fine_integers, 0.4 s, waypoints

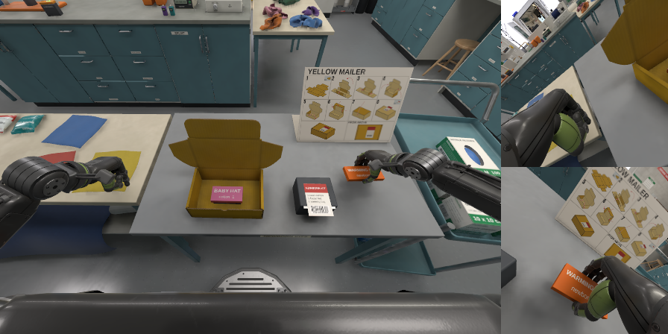R 477 -406 864, 1 2 -100, 100 3 1, 53, tips 15 15 124, 21 82 125, 4 83 125, -13 83 122, -27 80 109. L 388 377 940, 0 -1 -100, -100 0 0, 0, tips 21 -44 80, 17 -48 124, 6 -43 74, -10 -40 66, -22 -38 60. Base. Head 0 54. Camera 95 -1 1430, 59 0 -81, 0 -100 0
47661,-40620,86415,-21865,-22437,-409,5310,1495,1469,12398,2121,8218,12536,419,8340,12539,-1262,8340,12196,-2729,7979,10900,38776,37735,93974,22201,-22154,85,0,2103,-4396,8024,1730,-4813,12422,593,-4347,7428,-971,-4003,6631,-2221,-3838,5954,0,0,0,-11,9439

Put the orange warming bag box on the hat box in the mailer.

45623,-34599,92162,-21896,-22368,-365,3816,1533,2694,12269,2066,7420,12509,421,8135,12524,-1249,8256,12185,-2735,7961,10902,38762,37770,93970,22201,-22153,114,0,2166,-4474,8053,1726,-4840,12437,587,-4342,7459,-997,-3986,6622,-2201,-3801,5999,-4,1,-1,-17,9437
